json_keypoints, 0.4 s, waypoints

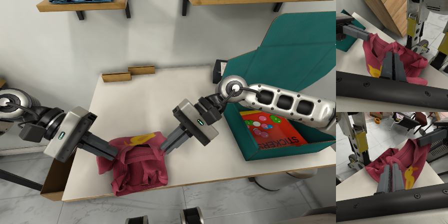R 283 -31 908, -32 77 -55, 49 63 60, 5. L 280 105 919, -34 -76 -56, -47 65 -60, 3. Base. Head -8 50. Camera 116 -11 1249, 64 -9 -77, -14 -99 0
{"right": {"points": [321.8, -123.5, 973.8, 277.2, -39.0, 900.2, 289.2, -23.4, 914.9]}, "left": {"points": [320.9, 195.8, 985.8, 275.1, 112.2, 912.1, 285.7, 97.6, 925.5]}, "base": [0.0, 0.0, 0.000], "head": [-0.139, 0.874]}

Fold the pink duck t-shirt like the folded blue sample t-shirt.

{"right": {"points": [313.0, -109.4, 956.9, 267.7, -27.5, 880.6, 277.5, -9.9, 898.3]}, "left": {"points": [313.1, 206.4, 964.1, 266.2, 123.7, 890.2, 273.1, 110.4, 903.4]}, "base": [-0.2, 0.0, 0.000]}
